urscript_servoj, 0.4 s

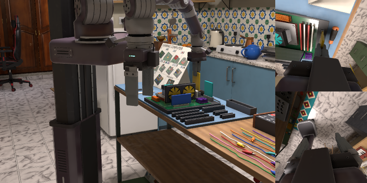R joints 39 0 54 100 0 27 -39, 291 -377 296, 0 0 -100, 0 -100 0, 94. L joints 75 70 15 53 0 42 60, 194 693 156, 0 1 -100, 71 71 0, 6. Torso joints 918. Base. Camera 608 -1157 512, -37 90 -24, 92 38 -1
servoj([0.6874, -0.0085, 0.9419, 1.7459, 0.0003, 0.4639, -0.6875]) # right
rq_move(0) # right
servoj([1.3114, 1.2207, 0.2540, 0.9246, -0.0030, 0.7351, 1.0474]) # left
rq_move(239) # left
set_torso([0.918])
set_base([0.000, 0.000, 0.0000])

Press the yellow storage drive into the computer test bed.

servoj([1.3088, 1.2468, 0.2500, 0.9060, -0.0030, 0.7318, 1.0500]) # left
rq_move(255) # left
set_base([0.000, 0.000, -0.0002])
